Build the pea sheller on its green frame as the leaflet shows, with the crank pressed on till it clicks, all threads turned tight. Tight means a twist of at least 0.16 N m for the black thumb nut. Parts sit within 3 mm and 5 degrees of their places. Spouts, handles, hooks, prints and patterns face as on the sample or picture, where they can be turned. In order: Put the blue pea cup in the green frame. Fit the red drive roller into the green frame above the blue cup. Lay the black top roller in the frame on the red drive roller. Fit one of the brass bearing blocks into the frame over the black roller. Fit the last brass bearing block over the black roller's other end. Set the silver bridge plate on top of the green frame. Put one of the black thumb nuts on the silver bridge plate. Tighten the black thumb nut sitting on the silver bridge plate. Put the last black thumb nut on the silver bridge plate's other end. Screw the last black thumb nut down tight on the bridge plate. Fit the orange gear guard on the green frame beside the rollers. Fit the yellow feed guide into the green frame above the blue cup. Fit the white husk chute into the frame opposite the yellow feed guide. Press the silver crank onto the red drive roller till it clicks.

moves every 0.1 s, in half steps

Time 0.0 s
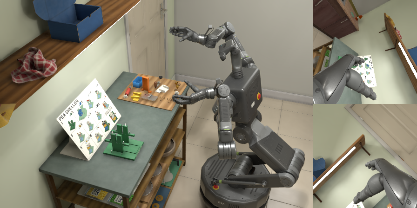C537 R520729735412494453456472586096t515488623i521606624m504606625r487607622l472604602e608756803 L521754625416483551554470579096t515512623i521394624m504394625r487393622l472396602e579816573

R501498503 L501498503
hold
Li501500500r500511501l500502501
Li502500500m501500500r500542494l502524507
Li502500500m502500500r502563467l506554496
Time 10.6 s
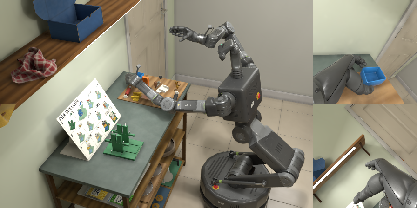C537 R520729736412494453456473586096t515488623i521606624m504606625r487607622l472604602e608756803 L448833781536557574589502455068t515495624i524412626m506411625r490460566l479461560e508823681

L505514504t500495500m500502500r500500499
L505510504t500498500m500502500
L504504501t500495500i500502500m500503500
Lt500501500i500501500m500501500
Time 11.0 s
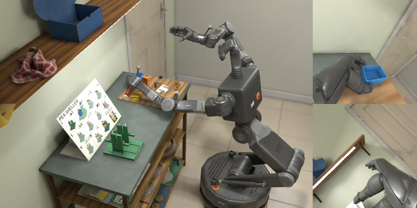C537 R520729736412494453456472586096t515488623i521606624m504606625r487607622l472604602e608756803 L449835782536557574589502455061t515490624i524415626m506415625r490460566l479461560e509824682

hold
Lt500498500i500502500m500503500
Lt500495500i500505500m500505500
Lm500505500
Lt500496500i500505500m500505500
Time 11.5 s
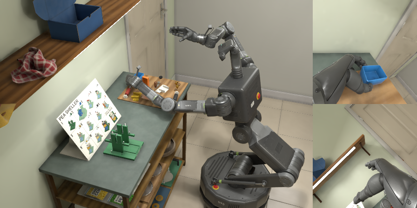C537 R520729736412494453456472586096t515488623i521606624m504606625r487607622l472604602e608756803 L449835782536557574589502455055t515488624i524419626m506419625r490460566l479461560e509824682

Lt500501500i500501500m501500500
Lt500494500i500502500m500502500
Lt501486499i499505500m500505499r500500497l501500498
Lt501481497i499508499m500508498
Lr500500497l501499497
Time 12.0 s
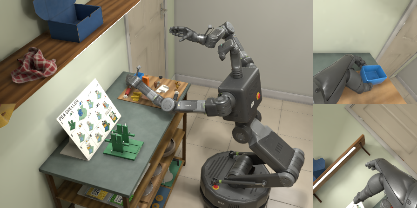C537 R520729736412494453456472586096t515488623i521606624m504606625r487607622l472604602e608756803 L449835782536557574589502455051t515486624i523420626m506420625r490460563l479461558e509824682

Lt501483498i500510499m500510498r500500497
Lt501483498r500500497l501500497
Lr500500497l500500498
Lt501482497i499509499r500500497l500500498
Ll500500498
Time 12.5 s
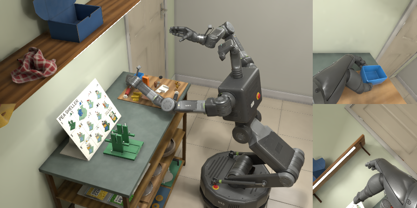C537 R520729736412494453456472586096t515488623i521606624m504606625r487607622l472604602e608756803 L449835782536557574589502455051t515486624i524420626m507420625r491460559l479461554e509824682

L504490499r500499498l500499498
L504480499
L504458495
L504434489r499499499l500499499
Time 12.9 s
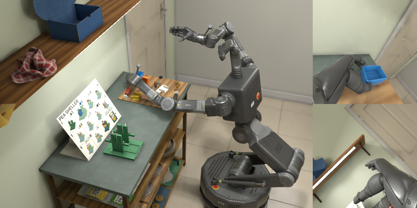C537 R520729736412494453456473586096t515488623i521606624m504606625r487607622l472604602e608756803 L449832782536557574589502455051t515486624i524420626m507420625r491459558l479460552e508823681

L506412475
L508400456500496500500e485474463
L511398436500488500500m499509498r500499499l500499499e482482441
L513400424500478500500e481488424
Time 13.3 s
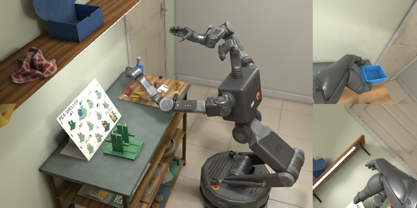C537 R520729736412494453456472586096t515488623i521606624m504606625r487607622l472604602e608756803 L450812773532557576592502460051t515486624i524420626m506420625r490458556l478458551e505818674

L515406417500472500500
L517412413501470498500
L517414411501470498500
L518418409500470500500
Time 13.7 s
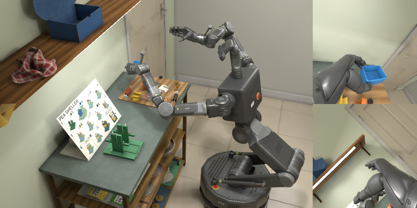C537 R520729736412494453456472586096t515488623i521606624m504606625r487607622l472604602e608756803 L451797758518557580597502477051t515486624i524420626m506420625r490458556l478458551e503814657

L519424407498470499500
L518426403498470499500
L517430400501472498500
L517436398501474498500
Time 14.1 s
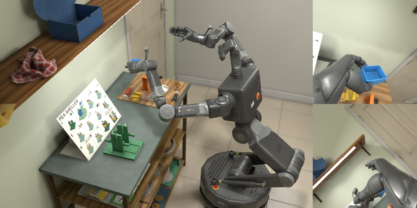C537 R520729736412494453456472586096t515488623i521606624m504606625r487607622l472604602e608756803 L454783739501557582600501498051t515486624i524420626m506420625r490458556l478458551e503809644

L518440396500474500500
L519444394498472499500
L519448394498472499500
L518450390498472499500
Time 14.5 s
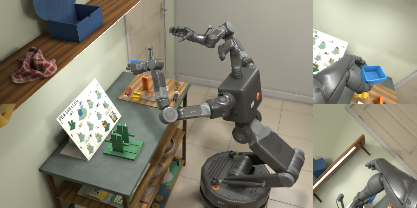C537 R520729736412494453456472586096t515488623i521606624m504606625r487607622l472604602e608756803 L456772715484557580598501519051t515486624i524420626m506420625r490458556l478458551e505804632

L519456388500474500500
L517460386500474500500
L517468387500472500500
L517470386500472500500
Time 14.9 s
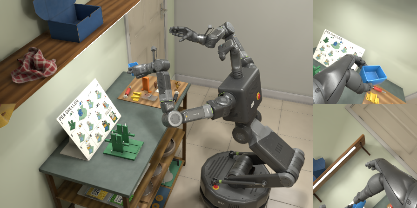C537 R520729735412494453456472586096t515488623i521606624m504606625r487607622l472604602e608756803 L458765693469557576593501537051t515486624i524420626m506420625r490458556l478458551e510800620

L517478386498472499500
L518482384498472499500
L518488384498470499500
L516494383500470500500
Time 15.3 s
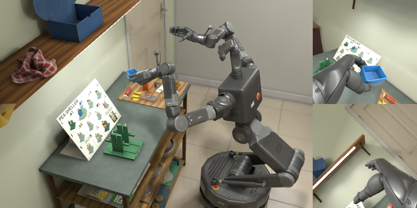C537 R520729736412494453456472586096t515488623i521606624m504606625r487607622l472604602e608756803 L461762669455557568584501555051t515486624i524420626m506420625r490458556l478458551e517800609

L516502383500470500500
L516510383500470500500
L517518387500470500500
L514526389500468500500
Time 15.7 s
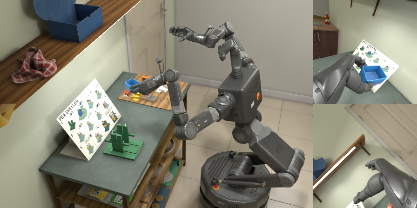C537 R520729736412494453456472586096t515488623i521606624m504606625r487607622l472604602e608756803 L462765646442557558571500571051t515486624i524420626m506420625r490458556l478458551e527802596

L513536393499468497500
L512544394499466497500
L511552398500466500500
L510562402500464500500
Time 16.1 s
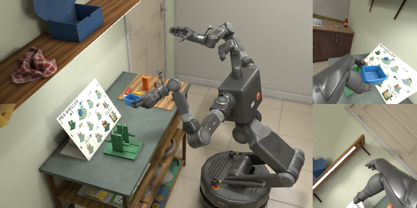C537 R520729736412494453456472586096t515488623i521606624m504606625r487607622l472604602e608756803 L463773627432558545555500583051t515486624i524420626m506420625r490458556l478458551e543803584

L509570410500464500500
L506580420500466500500
L502590431500472500500
L498598442500482500500e572498480
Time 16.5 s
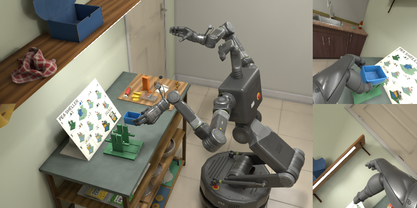C537 R520729736412494453456472586096t515488623i521606624m504606625r487607622l472604602e608756803 L464789610423557529535500594051t515486624i524420626m506420625r490458556l478458551e562801576

L498592457500490500500
L497582472
L497566484
L498548493
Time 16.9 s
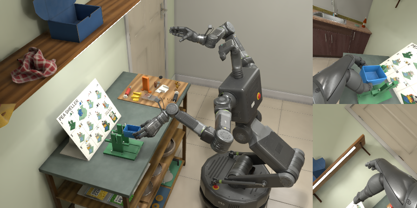C537 R520729735412494453456472586096t515488623i521606624m504606625r487607622l472604602e609756803 L462808603422557526531500595051t515486624i524420626m506420625r490458556l478458551e571801574

L499530497
L500520500
L500516500
L500516500
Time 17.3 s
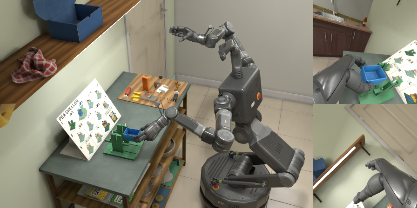C537 R520729736412494453456472586096t515488623i521606624m504606625r487607622l472604602e609756803 L462813602422557526531500595051t515486624i524420626m506420625r490458556l478458551e573801574

L500510500
L501504503
hold
hold
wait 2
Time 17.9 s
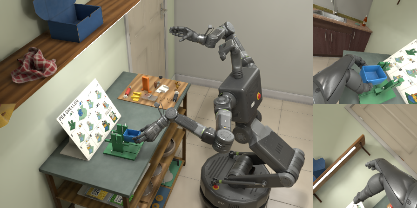C537 R520729736412494453456472586096t515488623i521606624m504606625r487607622l472604602e609756803 L462814602422558526531500595051t515486624i524420626m506420625r490458556l478458551e573801574

hold
L501496503
hold
hold
L501498503
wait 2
L499500504499500502500
L498504506501500504500
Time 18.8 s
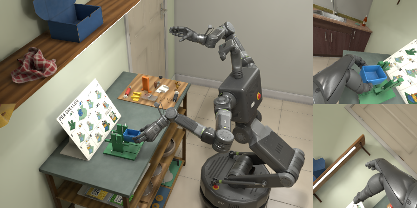C537 R520729735412494453456472586096t515488623i521606624m504606625r487607622l472604602e609756803 L461814603422557526531500595051t515486624i524420626m506420625r490458556l478458551e572801574

L496518507e498508499
L494532504499500504500e498510499
L492546504
L492552504
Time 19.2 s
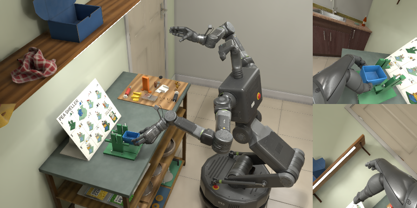C537 R520729736412494453456472586096t515488623i521606624m504606625r487607622l472604602e609756803 L460820603421556525531501595051t515486624i524420626m506420625r490458556l478458551e572802574

L492546506
L492538504
L492530504
L492526504
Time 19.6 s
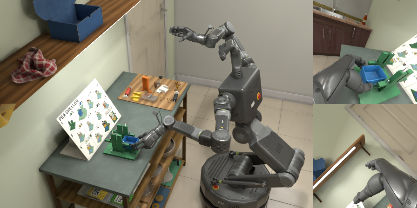C537 R520729735412494453456472586096t515488623i521606624m504606625r487607622l472604602e609756803 L458829604421556525531501595051t515486624i524420626m506420625r490458556l478458551e570802574

L497520503
L499516502
L502512501
L502510501
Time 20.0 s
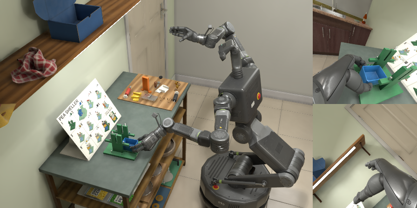C537 R520729735412494453456472586096t515488623i521606624m504606625r487607622l472604602e609756803 L457833605421556525531501595051t515486624i524420626m506420625r490458556l478458551e569802574

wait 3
Lt501491499i500505499m500505499
Lt499500500i500501500m500501500
Lt500501500i500499500m500499500
Lt500501500i500498500m500498500
Lt500501500i500497500m500497500
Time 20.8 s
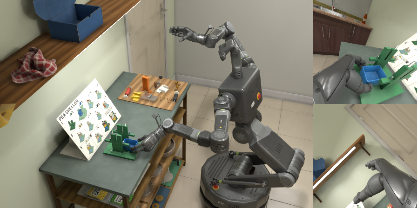C537 R520729736412494453456472586096t515488623i521606624m504606625r487607622l472604602e609756803 L457834604421556525531501595054t515489624i524419625m506419625r490458556l478458551e569802574

Lt500502500i500497500m500497500
Lt500503500i500497500m500497500
Lr500502503l500500502
Lr500502506l501502505
Lr500502506l501503505
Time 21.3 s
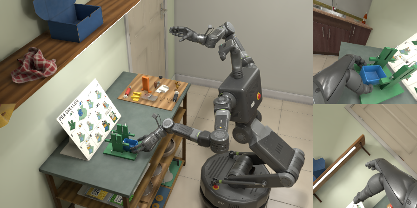C537 R520729736412494453456472586096t515488623i521606624m504606625r487607622l472604602e609756803 L457834604421556525531501595061t515492624i524415625m506415625r490459559l478459553e569802574

Lr500500503l501502505
Lr500500502l500500503
L504492499r500500502l500500502
L506482500r500500502l500500502
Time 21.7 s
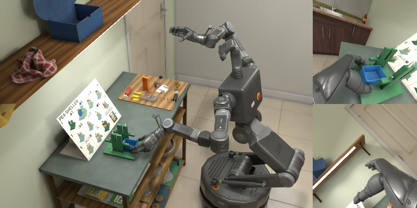C537 R520729735412494453456472586096t515488623i521606624m504606625r487607622l472604602e609756803 L457834604421556525531501595062t515492624i524415625m506415625r490460563l479460558e569802574

L513464498r500500502
L517442499r500500502e520502496
L525426502496510499500e534502494
L530418510490526499500
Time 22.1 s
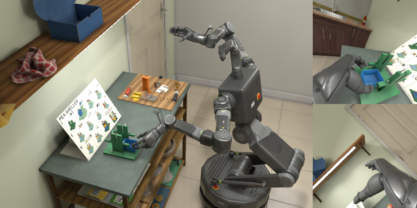C537 R520729736412494453456472586096t515488623i521606624m504606625r487607622l472604602e608756803 L460824604422556526533501594062t515492624i524415625m506415625r490460566l479461559e572802574

L536418518483540501500
L541424529478548501500
L546428539478552503500
L550430546479552506500e562480504
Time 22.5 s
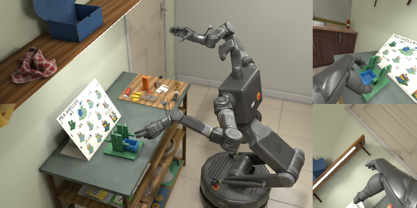C537 R520729735412494453456472586096t515488623i521606624m504606625r487607622l472604602e608756803 L468810610432560541559513580062t515492624i524415625m506415625r490460566l479461559e584798573

L554434554478552508500e558484505
L555438561480552510500e551484506
L559440564480552510500e544488506
L560442567481552513500e532502505
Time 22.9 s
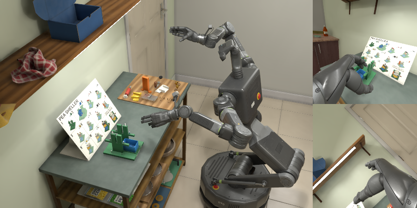C537 R520728735412494453456472586096t515488623i521606624m504606625r487607622l472604602e608756803 L479798621444563554581526553062t515492624i524415625m506415625r490460566l479461559e594794574

L561442569482554515500e517522499
L560444571484554516500e497538495
L561444569486554516500e477548492
L559448568486552516500e461552491
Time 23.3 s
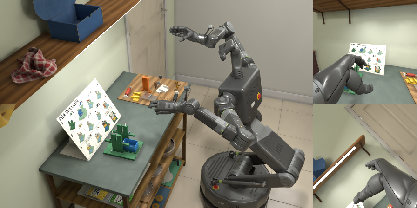C537 R520729735412494453456472586096t515488623i521606624m504606625r487607622l472604602e608756803 L492787634459565564590540518062t515492624i524415625m506415625r490460566l479461559e596800574

L553450562488548517500
R501500503 L545454553490544516500
L535462541494532511500
L526470530
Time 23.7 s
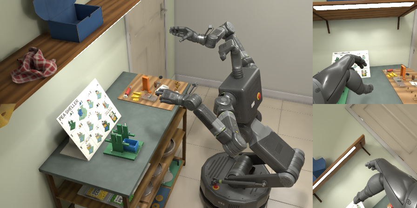C537 R520729735412494453456472586096t515488623i521606624m504606625r487607622l472604602e608756803 L500779644470565569587549492062t515492624i524415625m506415625r490460566l479461559e587807573

L517482518499506502500
L509490510
hold
hold
hold
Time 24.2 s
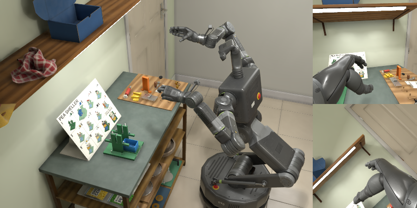C537 R520729735412494453456472586096t515488623i521606624m504606625r487607622l472604602e608756803 L503776647472565570586550487062t515492624i524415625m506415625r490460566l479461559e585807573

hold
R504494501 L502494501
R504486499e492500499 L504486501e503488499
R507474498e490494499 L504474499e506476496
R506462500501500503500e492484497 L504464499e507460492
